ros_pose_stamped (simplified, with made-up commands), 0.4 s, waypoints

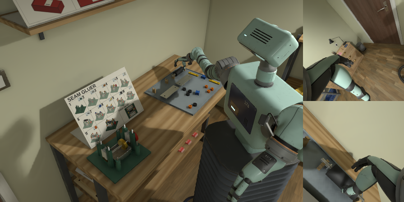R 33 -865 68, 13 -16 -98, 61 -76 21, 54, tips 13 6 104, 18 73 106, 3 73 106. L 316 390 476, 0 0 -100, -94 -34 0, 81, tips 13 10 103, 18 -89 104, 3 -90 105. Base. Camera 608 659 992, -18 -77 -61, -97 23 0
right_pose: {position: {x: 0.0333, y: -0.8654, z: 0.0679}, orientation: {x: 0.938, y: 0.329, z: 0.037, w: 0.097}}
right_gripper: {position: 0.0542}
right_thumb: {thumb_x: 0.0126, thumb_y: 0.0060, thumb_z: 0.1045}
right_index: {index_x: 0.0181, index_y: 0.0726, index_z: 0.1056}
right_middle: {middle_x: 0.0034, middle_y: 0.0728, middle_z: 0.1055}
left_pose: {position: {x: 0.3162, y: 0.3899, z: 0.4763}, orientation: {x: -0.819, y: 0.574, z: -0.001, w: 0.000}}
left_gripper: {position: 0.0806}
left_thumb: {thumb_x: 0.0127, thumb_y: 0.0103, thumb_z: 0.1033}
left_index: {index_x: 0.0178, index_y: -0.0890, index_z: 0.1043}
left_middle: {middle_x: 0.0034, middle_y: -0.0895, middle_z: 0.1052}
base: {forward: 0.0000, left: 0.0000, turn_left: 0.000}

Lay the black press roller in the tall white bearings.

right_pose: {position: {x: 0.0343, y: -0.8656, z: 0.0368}, orientation: {x: 0.940, y: 0.326, z: 0.037, w: 0.096}}
right_gripper: {position: 0.0545}
right_thumb: {thumb_x: 0.0128, thumb_y: 0.0063, thumb_z: 0.1044}
right_index: {index_x: 0.0181, index_y: 0.0721, index_z: 0.1056}
right_middle: {middle_x: 0.0034, middle_y: 0.0723, middle_z: 0.1055}
left_pose: {position: {x: 0.3163, y: 0.3898, z: 0.4763}, orientation: {x: -0.819, y: 0.574, z: -0.001, w: 0.000}}
